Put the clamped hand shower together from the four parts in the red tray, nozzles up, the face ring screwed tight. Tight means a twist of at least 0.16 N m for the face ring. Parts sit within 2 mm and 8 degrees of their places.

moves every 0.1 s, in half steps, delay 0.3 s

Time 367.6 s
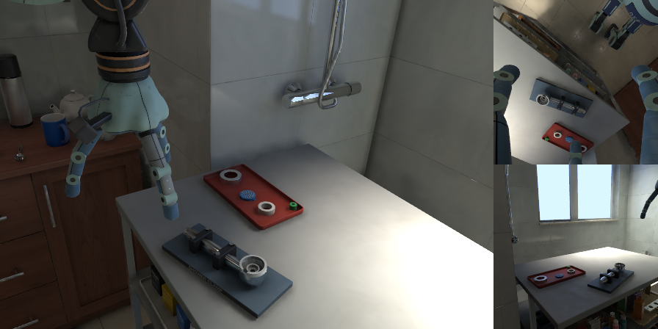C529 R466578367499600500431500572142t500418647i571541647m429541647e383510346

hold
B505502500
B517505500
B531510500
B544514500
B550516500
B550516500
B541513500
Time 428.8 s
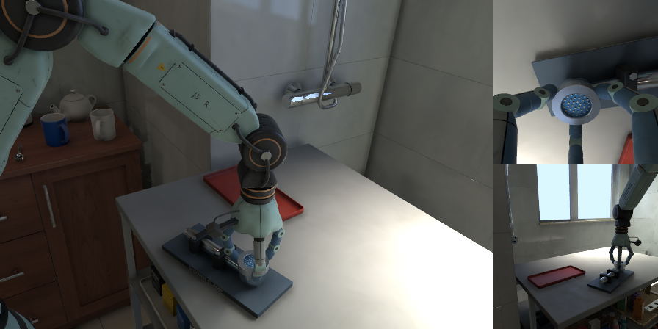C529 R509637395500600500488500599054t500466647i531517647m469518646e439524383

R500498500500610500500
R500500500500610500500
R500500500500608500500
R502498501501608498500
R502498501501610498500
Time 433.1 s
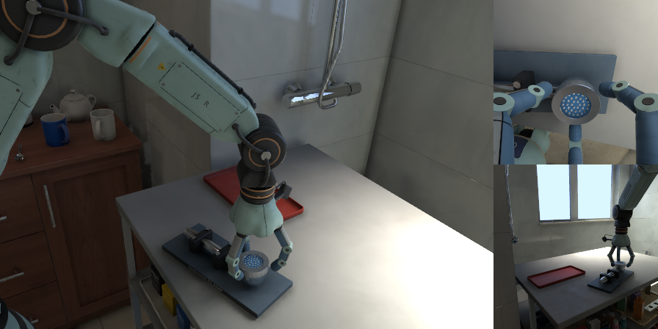C529 R509637395500600500546500411066t500459647i535520647m464520647e439524383

R500500500498384499500m500501500
R500500500498382499500
R499500502499384502500
R500500500499386502500
R500500500500384500500
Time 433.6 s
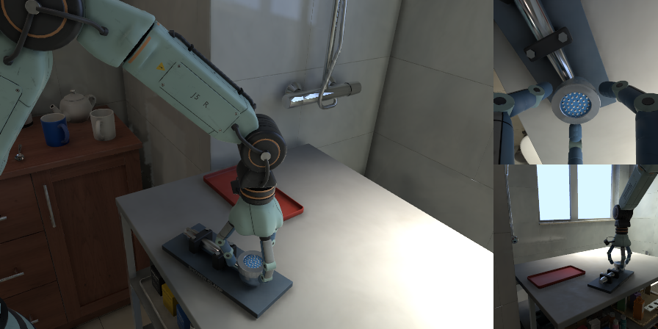C529 R509637395500600500600500502066t500459647i535520647m464520647e439524383

R500500500500382500500
R500500500498382499500
R500500500498384499500
R500500500500384500500
R500500500500384500500
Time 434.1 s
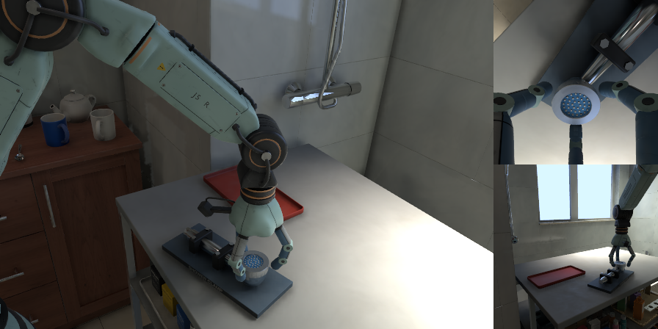C529 R509637395500600500545500590066t500459647i535520647m464521647e439524383

R500500500500410500500
R500500500500456500500
R500500500500488500500
hold
hold
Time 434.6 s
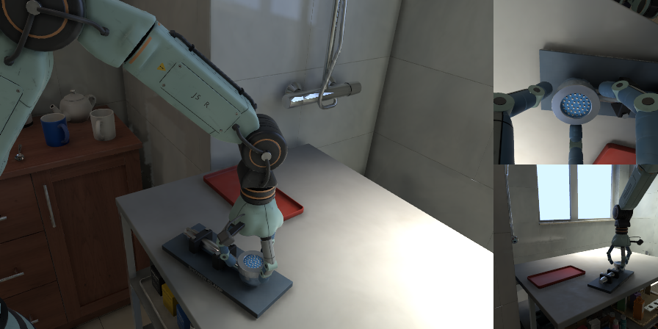C529 R509637395500600500453499588066t500459647i535520647m464521647e439524383

Rt500505500i495497500m504497500
hold
Rt500505500m504497500
Rt500505500i495497500m504498500
Rt500501500i499499500m501500500
Rt500507498i491495497m508496498
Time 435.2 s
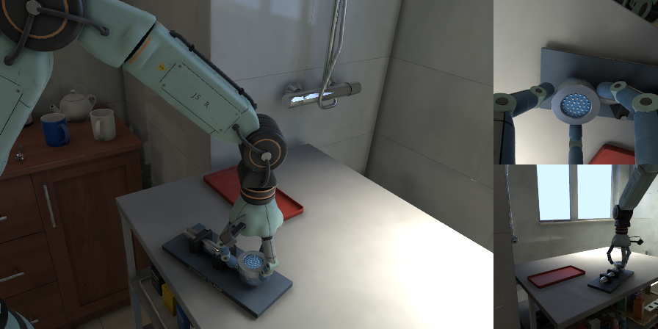C529 R509637395500600500452500588060t500463647i532519647m467519647e439524383

Rt500513496i483490494m516491495
Rt500518494i478487491m522487492
R500500500500524500500
R500500500500568500500
R500500500500598500500m520488492
R500500500500610500500
R500500500500610500500
R500500500500610500500
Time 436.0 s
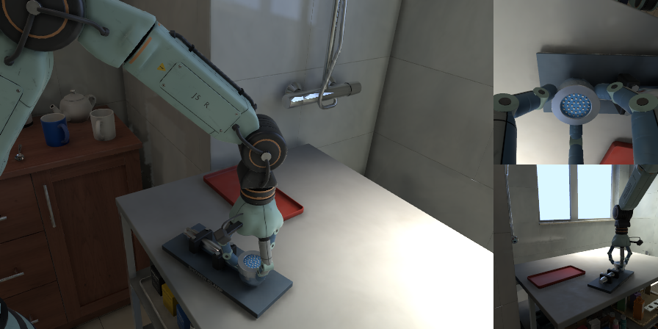C529 R509637395500600500473500596054t500465646i530517646m470518646e439524383

R500500500500610500500
R500500500502608501500
R500500500502610501500i478489492m519487492
R500498500500610500500
R500498500500610500500
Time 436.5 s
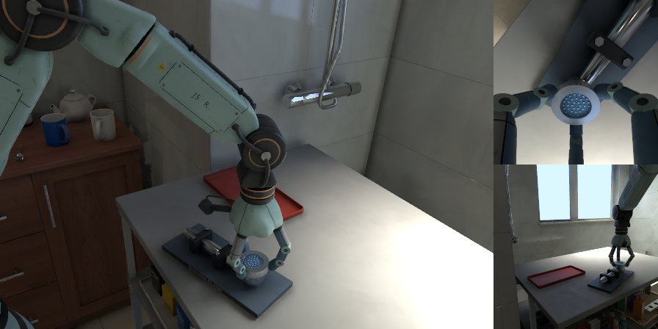C529 R509637395500600500568500573054t500465646i530517646m470518646e439524383

R501500498500610500500
R501500498500610500500
R500498500501608498500
R500498500501610498500
R501500498502610501500
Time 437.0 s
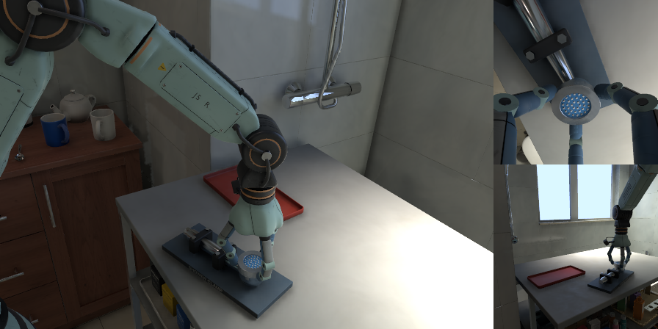C529 R509637395500600500598500479054t500465646i530517647m470518646e440524383

R501500498502608501500
R500498500500610500500
R498498499500610500500
R498500499500608500500
R500500500500600500500
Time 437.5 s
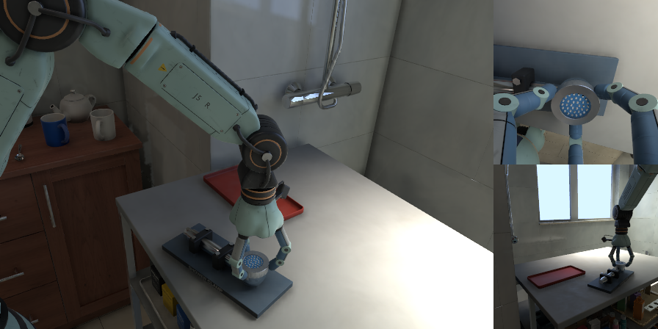C529 R509637395499600500533500406054t500465646i530517647m470517646e440524383

R500498500500584500500i477491491m518485492
R500498500500566500500
R500500500500550500500i475496491m515481492
R500500500500534500500i473500492m512476492
Ri472504492m511473492
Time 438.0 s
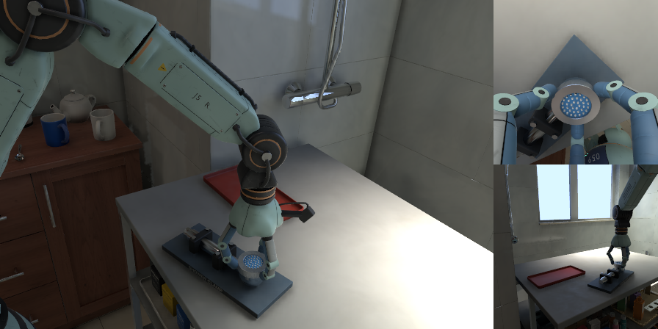C529 R509637395499600500445500417054t500465646i532513647m472521646e440524383

Ri472506492m511472492
hold
Ri472508492m513474491
Rt500508498i487499497m509488497
Rt500499500i500499500m501501500
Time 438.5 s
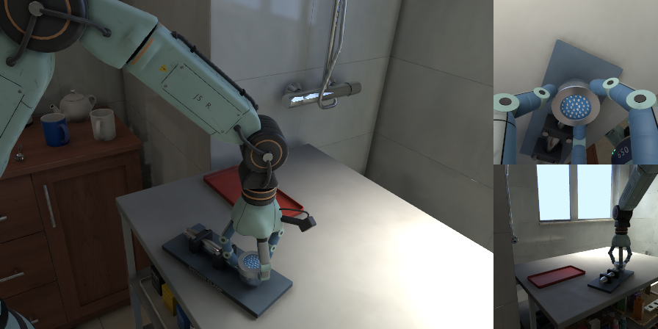C529 R509637395500600500426500432053t500466646i532509646m472523646e440524383

Rt500498500i502500500m499502500
Rt500496500i503503500m497502500
Rt500493500i506508500m493502500
Rt500493500i505511500m494500500
Rt500496500i502509500m495499500
Ri499506500m498498500
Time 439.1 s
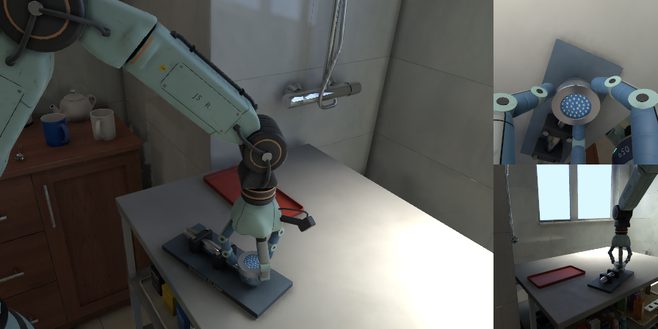C529 R509637395499600500426500433060t500462646i536510646m469523646e440524383

R500494500
R500486500
R500476500
R500464500
R500450500
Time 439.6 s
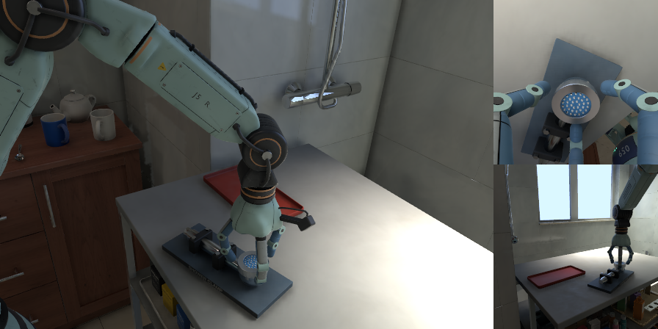C529 R509636395499600500426500433070t500457646i538521646m463522646e439524383

R501438498
R501438498
R500444500
R500456500500500500500
R500470500
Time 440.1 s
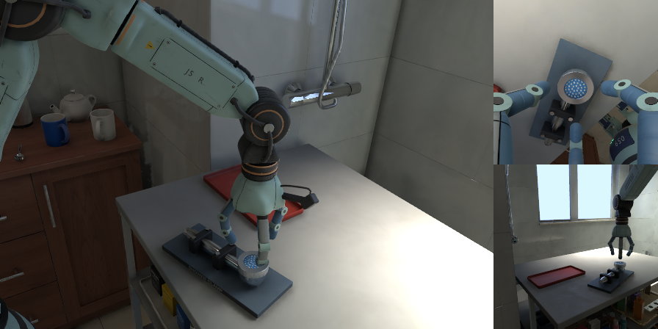C529 R509624395500600500426500433070t500457646i538521646m463522646e434521381

R500482500
R500492500
R500498500
hold
hold
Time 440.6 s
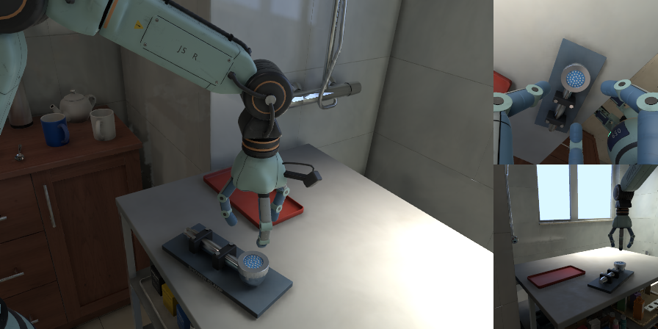C529 R509615395500600500426500433070t500457646i538521646m463522646e430519380

hold
hold
hold
hold
hold
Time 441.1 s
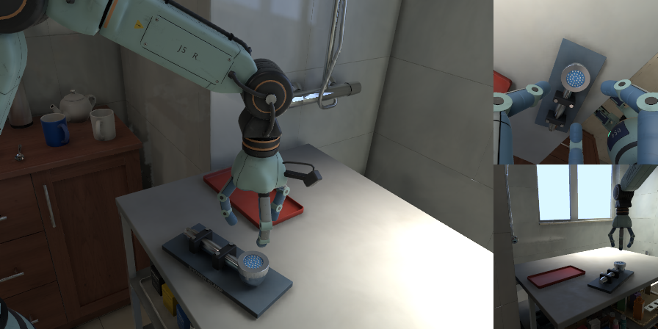C529 R509614395500600500426500433070t500457646i538521646m463522646e430519380

hold
hold
hold
hold
hold
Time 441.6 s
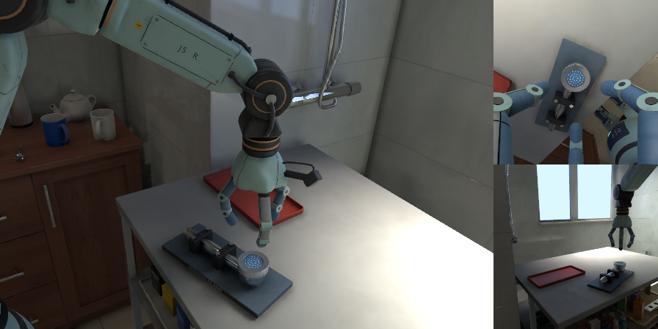C529 R509614395500600500426500433070t500457646i538521646m463522646e430519380

done
